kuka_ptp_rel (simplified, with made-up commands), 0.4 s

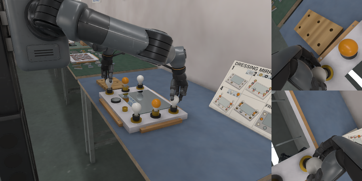R joints 63 41 -76 84 65 -66 31, 610 -111 102, -33 -26 -91, 82 40 -41, 40, tips 16 14 123, 26 71 125, 6 69 125, -13 40 66. L joints 37 82 -67 135 61 -83 148, 398 260 110, -12 -41 -91, -8 -91 42, 38, tips 17 -16 124, 26 -71 125, 6 -72 125, -13 -40 66. Torso joints 739. Base. Camera 19 -869 507, 41 84 -36, 90 -44 1

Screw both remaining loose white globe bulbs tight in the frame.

R: PTP_REL {A1 -1.70, A2 -1.76, A3 1.96, A4 -0.79, A5 -5.05, A6 -9.91, A7 39.94}
R: GRIP(21.4)
R: SET_thumb({thumb_x 1.8, thumb_y 16.4, thumb_z -2.2})
R: SET_index({index_x -0.7, index_y -9.1, index_z -1.8})
R: SET_middle({middle_x 0.0, middle_y -5.5, middle_z -2.3})
R: SET_ring({ring_x 0.1, ring_y 0.0, ring_z -3.1})
L: PTP_REL {A1 1.04, A2 2.23, A3 -4.20, A4 0.45, A5 -9.97, A6 9.44, A7 -40.22}
L: GRIP(21.0)
L: SET_thumb({thumb_x 0.9, thumb_y -14.2, thumb_z -3.6})
L: SET_index({index_x -0.3, index_y 8.9, index_z -2.7})
L: SET_middle({middle_x 0.0, middle_y 8.7, middle_z -2.6})
L: SET_ring({ring_x 0.1, ring_y 0.0, ring_z -4.9})
SET_torso({t1 1.2})
